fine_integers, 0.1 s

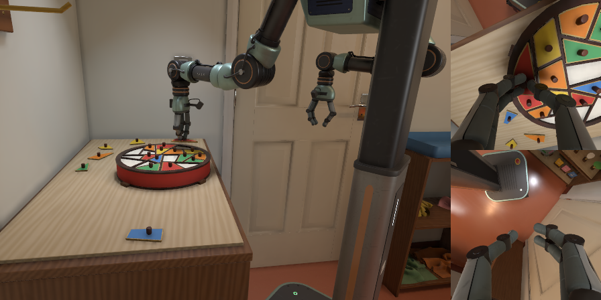R 181 -232 160, 0 0 -100, 100 -6 0, 25, tips 0 -22 146, 12 21 146, -12 21 146. L 529 198 111, 0 0 -100, -44 90 0, 2, tips 0 10 145, 12 -8 147, -12 -10 147. Base. Camera -280 915 382, 61 -74 -29, -76 -65 3
18103,-23161,15989,22810,21571,40,2539,0,-2171,14560,1151,2078,14648,-1152,2078,14648,52920,19833,11136,7014,-30603,32,193,0,1033,14541,1151,-773,14662,-1152,-966,14679,0,0,0

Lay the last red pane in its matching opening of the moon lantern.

18145,-23168,15978,22802,21563,42,2520,0,-2200,14568,1152,2071,14717,-1152,2071,14717,52757,19876,10630,6878,-30622,26,53,0,995,14466,1152,-699,14581,-1151,-891,14659,9,-2,0
